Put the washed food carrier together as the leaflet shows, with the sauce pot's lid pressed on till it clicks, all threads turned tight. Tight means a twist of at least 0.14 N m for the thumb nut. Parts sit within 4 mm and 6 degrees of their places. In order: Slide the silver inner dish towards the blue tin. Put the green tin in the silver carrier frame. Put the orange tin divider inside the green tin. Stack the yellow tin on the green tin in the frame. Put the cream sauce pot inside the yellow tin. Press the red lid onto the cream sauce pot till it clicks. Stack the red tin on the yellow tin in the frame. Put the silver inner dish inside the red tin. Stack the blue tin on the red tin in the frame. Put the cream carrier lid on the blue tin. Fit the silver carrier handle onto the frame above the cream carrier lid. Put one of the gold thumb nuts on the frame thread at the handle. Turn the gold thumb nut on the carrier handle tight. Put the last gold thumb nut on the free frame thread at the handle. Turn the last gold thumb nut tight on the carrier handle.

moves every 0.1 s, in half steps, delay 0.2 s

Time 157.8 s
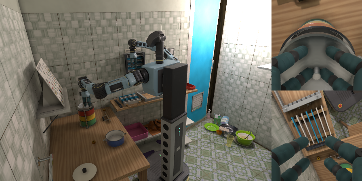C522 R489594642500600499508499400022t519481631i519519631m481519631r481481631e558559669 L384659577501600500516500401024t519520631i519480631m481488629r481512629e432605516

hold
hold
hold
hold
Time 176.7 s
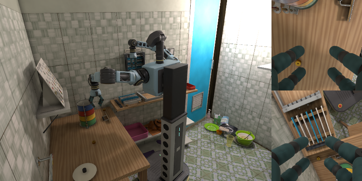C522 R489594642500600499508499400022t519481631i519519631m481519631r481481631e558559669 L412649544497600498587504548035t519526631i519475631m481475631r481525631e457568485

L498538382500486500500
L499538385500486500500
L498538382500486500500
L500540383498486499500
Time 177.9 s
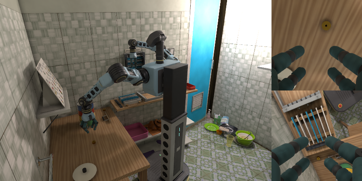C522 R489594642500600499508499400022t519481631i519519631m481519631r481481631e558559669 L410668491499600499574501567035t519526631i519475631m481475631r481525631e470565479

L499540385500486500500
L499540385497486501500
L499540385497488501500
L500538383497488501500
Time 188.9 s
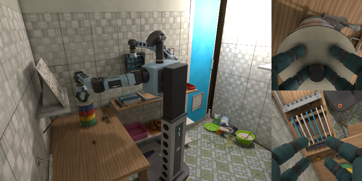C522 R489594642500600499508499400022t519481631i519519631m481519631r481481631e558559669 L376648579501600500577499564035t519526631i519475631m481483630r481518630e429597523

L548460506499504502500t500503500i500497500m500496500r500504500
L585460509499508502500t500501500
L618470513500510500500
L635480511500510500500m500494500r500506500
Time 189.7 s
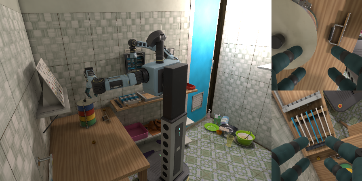C522 R489594642500600499508499400022t519481631i519519631m481519631r481481631e558559669 L403641582500600500582500558040t519528631i519472631m481474631r481527631e432594512

L592572518501514498500e502506492
L561594515501514498500
L527608514499514497500
L503614511500512500500
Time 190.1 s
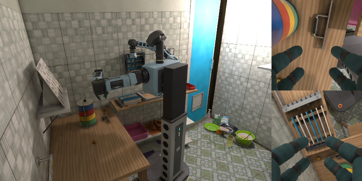C522 R489594642500600499508499400022t519481631i519519631m481519631r481481631e558559669 L419651585500600500586500551040t519528631i519472631m481473631r481528631e433595510

L487614511500512500500
L479614508502510501500
L474612508502510501500
L473610507502510501500
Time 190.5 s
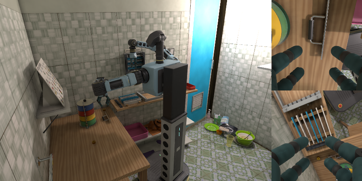C522 R489594642500600500508499400022t519481631i519519631m481519631r481481631e558559669 L418669587501600499589500545040t519528631i519472631m481473631r481528631e432600513

L475598506501508503500
L480582506501508503500
L488552504
L495526501
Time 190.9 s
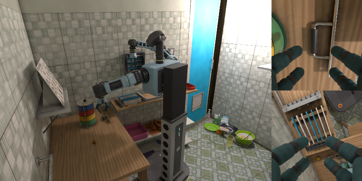C522 R489594642500600500508500400022t519481631i519519631m481519631r481481631e558559669 L413686588500600499591500541040t519528631i519472631m481473631r481528631e431605518

hold
hold
hold
hold
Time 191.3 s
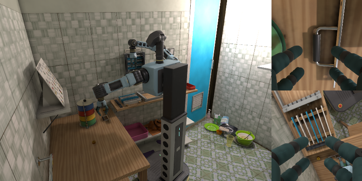C522 R489594642500600499508499400022t519481631i519519631m481519631r481481631e558559669 L412689588500600500592500540040t519528631i519472631m481473631r481528631e431607519

hold
hold
L502498501
hold
hold
L502498501
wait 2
L503512499t500495500i500505500m500504500r500495500
L503528499
L503544499t500495500i500505500
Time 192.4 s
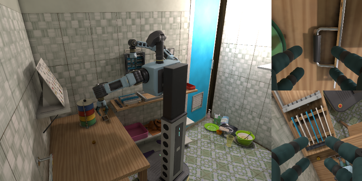C522 R489594642500600499508499400022t519481631i519519631m481519631r481481631e558559669 L412689589500600500592500540040t519528631i519472631m481473631r481528631e431607519

L501552498t500497500i500504500m500504500r500496500
L503552499501500498500t500492498i500512496m500511497r500489497e499516521
L503544499t500499500i500502500m500502500r500498500
L503534499500500500500t500492498i500513496m500511497r500488497
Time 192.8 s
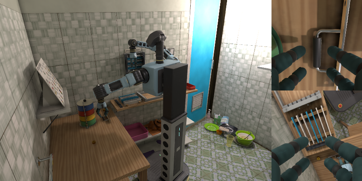C522 R489594642500600499508499400022t519481631i519519631m481519631r481481631e558559669 L412695589500600500592500540029t519522631i519477631m481477631r481523631e431609521

L503524499t500503501i500496502m500497502r500504502
L503514499
Li500493502
L503502499
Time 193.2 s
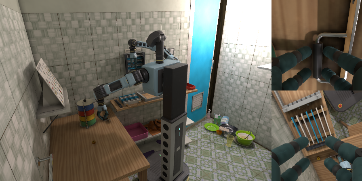C522 R489594642500600499508499400022t519481631i519519631m481519631r481481631e558559669 L412702589500600500592500540017t519518630i519484630m481483630r481516630e431611524

Lr500501500
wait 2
Lt500495500i500505500m500505500r500495500
hold
Lt500495500i500505500m500505500r500495500
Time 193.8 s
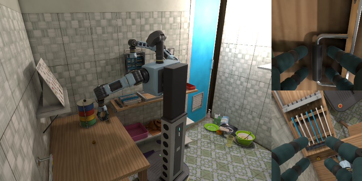C522 R489594642500600499508499400022t519481631i519519631m481519631r481481631e558559669 L412703589500600500592500540024t519520631i519480631m481480631r481520631e431611524

Lt500495500i500505500m500506500r500495500
Lt500495500i500505500m500505500r500495500
Lt500495500i500505500m500506500r500495500
Lt500494497i500510496m500510496r500490496
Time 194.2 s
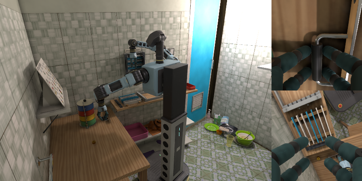C522 R489594642500600499508499400022t519481631i519519631m481519631r481481631e558559669 L412702588500600500592500540014t519515631i519485631m481485631r481515631e431611524

Lt500483491i500527485m500527485r500473485
Lt500473483i500540471m500540471r500460471
Lt500471482i500542467m500542467r500458467
L504492500501500503500t500472483
L507480500500500507500t500473483r500459468
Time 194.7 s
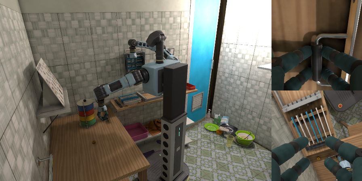C522 R489594642500600499508499400022t519481631i519519631m481519631r481481631e558559669 L412703588500600500592500540009t519512630i519487631m481487631r481512631e431611524

L503460511498500515500
L494442534494502525500
L479430562492506533500
L466424587486508538500
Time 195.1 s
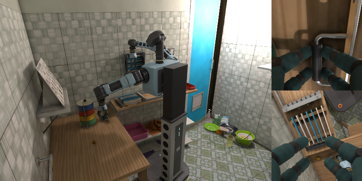C522 R489594642500600500508499400022t519481631i519519631m481519631r481481631e558559669 L412698590494600499592506540008t519512630i519487631m481487631r481512631e431610523

L458418596484510542500
L457410586482508545500
L465406565481506547500e493482582
L474402540478502548500
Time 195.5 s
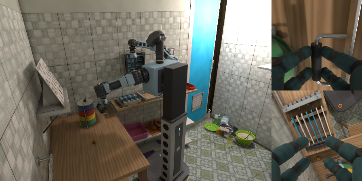C522 R489594643500600499508499400022t519481631i519519631m481519631r481481631e558559669 L405686604472596492590529534008t519512630i519487631m481487631r481512631e430610535

L480400521477500549500
L485398505476498548500
L487394494478498548500
L489392487478500548500
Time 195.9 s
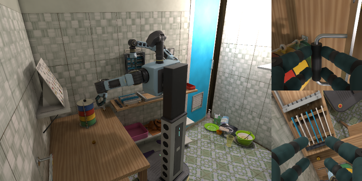C522 R489594642500600500508500400022t519481631i519519631m481519631r481481631e558559669 L401670608448584482579555528008t519512630i519487631m481487631r481512631e429606544

L487386478481504547500e495466501
L485382470486510547500e492456486
L482378464487514548500
L479376457492516549500
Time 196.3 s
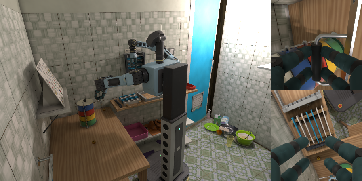C522 R489594642500600499508499400022t519481631i519519631m481519631r481481631e558559669 L398652606428566476562576520008t519512630i519487631m481487631r481512631e428601544

L478382452492516549500
L475398445493516550500
L473422440492512549500
L469444432489508549500
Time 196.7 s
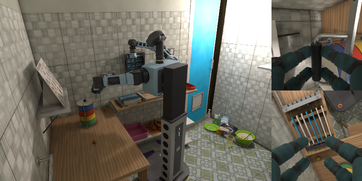C522 R489594642500600499508499400022t519481631i519519631m481519631r481481631e558559669 L393633599412543481542590512008t519512630i519487631m481487631r481512631e427595535

L464466427486504550500
L463482422486500550500
L463496422486500550500t500474484m500542467e511508455
L464504425486498550500
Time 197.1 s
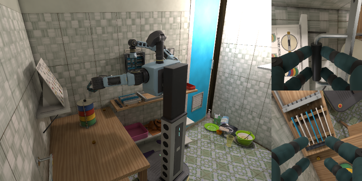C522 R489594642500600499508499400022t519481631i519519631m481519631r481481631e558559669 L388625589404520483519598506008t519512630i519487631m481487631r481512631e428594527

L472516439487500541500
L482528456
L491530476
L497520489500500504500
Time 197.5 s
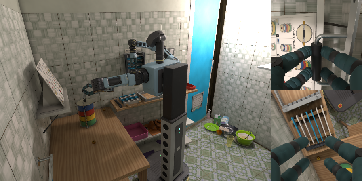C522 R489594642500600499508499400022t519481631i519519631m481519631r481481631e558559669 L381627577402493482493600499008t519512630i519487631m481487631r481512631e429596519

L502510497
hold
hold
hold
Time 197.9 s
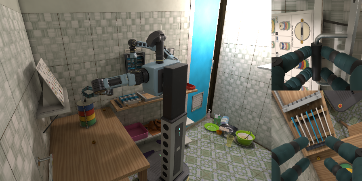C522 R489594642500600499508499400022t519481631i519519631m481519631r481481631e558559669 L381630576402491482491600499008t519512630i519487631m481487631r481512631e430597519

hold
L503500499498498499500
L503502499
L503506499498498499500
L504508500498498499500
L504510500
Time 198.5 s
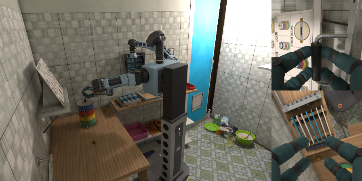C522 R489594642500600499508499400022t519481631i519519631m481519631r481481631e558559669 L381630576402491482491600498008t519512630i519487631m481487631r481512631e429597520

L504510500
L503512499
L503512499
L503510499
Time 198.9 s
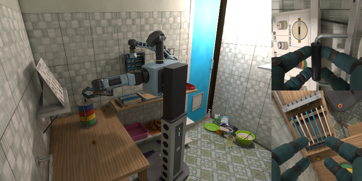C522 R489594642500600499508499400022t519481631i519519631m481519631r481481631e558559669 L381632576402491481492600497008t519512630i519487631m481487631r481512631e429598521

L503510499
L503510499
L503512499
L504510500
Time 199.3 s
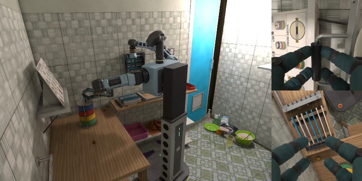C522 R489594642500600499508499400022t519481631i519519631m481519631r481481631e558559669 L381634576402491481492600497008t519512630i519487631m481487631r481512631e429599521

L504508500
hold
hold
hold
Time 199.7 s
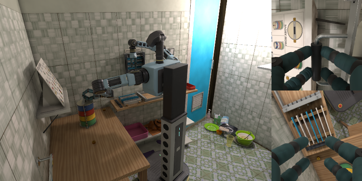C522 R489594642500600499508499400022t519481631i519519631m481519631r481481631e558559669 L381636576402491481491600497008t519512630i519487631m481487631r481512631e429600522

Lt500486494i500524487m500525487r500476487
L506500501t500501500i500501500m500501500r500501500
L520502502t500502500i500498500m500498500r500502500
L535502504501500498500t500504500i500496500m500496500r500504500
L554498495501500494500t500506500i500495499m500494499r500507500e513536475
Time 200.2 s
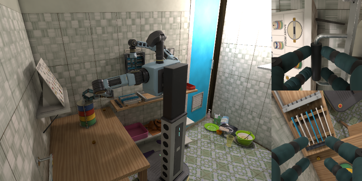C522 R489594642500600499508499400022t519481631i519519631m481519631r481481631e558559669 L381636576402491481492600498013t519513630i519485631m481485632r481514631e429600522

L560488473504500486500t500506501i500495499m500495499e529548436
L547466430506500478500e542512392
L525446392509500470500t500502501i500498500m500498500
L510438366511502462500
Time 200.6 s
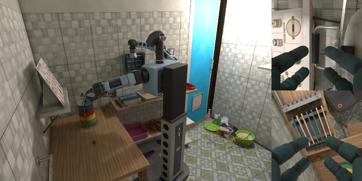C522 R489594643500600499508499400022t519481631i519519631m481519631r481481631e558559669 L389636573402499481499600499024t519519631i519479631m481479631r481520631e432605514

L503448359511500458500t500501500
L499474362512494456500
L496504367512486456500
L491540375514478457500
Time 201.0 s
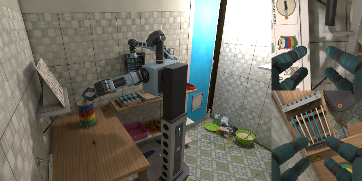C522 R489594642500600499508499400022t519481631i519519631m481519631r481481631e558559669 L389628551404522482521598505026t519521631i519478631m481479631r481521631e445588490

L486566384515472460500
L483588392515470463500
L482598398517468464500
L488600407517468464500
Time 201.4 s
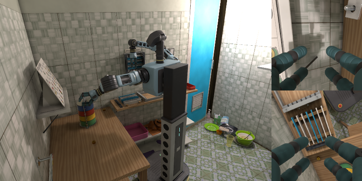C522 R489594642500600499508499400022t519481631i519519631m481519631r481481631e558559669 L387638532415544473541590516026t519521631i519478631m481479631r481521631e456580482

L496596418520468463500
L503588432523472462500e505508496
L508578444525474462500
L512572453528476461500
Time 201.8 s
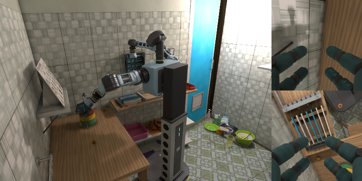C522 R489594642500600499508499400022t519481631i519519631m481519631r481481631e558559669 L385654518431563465554577533026t519521631i519478631m481479631r481521631e458580481

L514568457528476461500
L518564462530478462500
L523562465531478465500
L529558468534476467500
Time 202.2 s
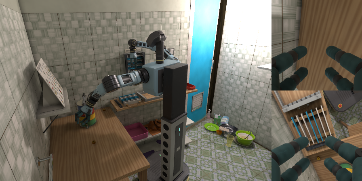C522 R489594642500600499508499400022t519481631i519519631m481519631r481481631e558559669 L387667511451581468564558551026t519521631i519479631m481479631r481521631e458581481

L536558471534476467500
L554562469536478468500
L571566468537480469500
L586566470539482470500e525500485
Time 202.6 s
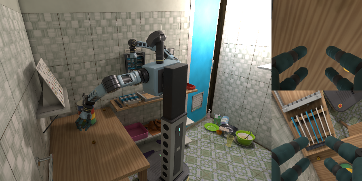C522 R489594642500600499508499400022t519481631i519519631m481519631r481481631e558559669 L393677506472594479565535568026t519521631i519478631m481479631r481521631e459581480

L594562472538482472500e532500482
L591552477533484476500
L578542484527486482500
L553526490519490488500
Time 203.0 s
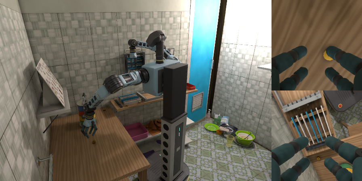C522 R489594642500600499508499400022t519481631i519519631m481519631r481481631e558559669 L407688502488599497561510578026t519521631i519479631m481479631r481521631e463581477

hold
hold
hold
hold
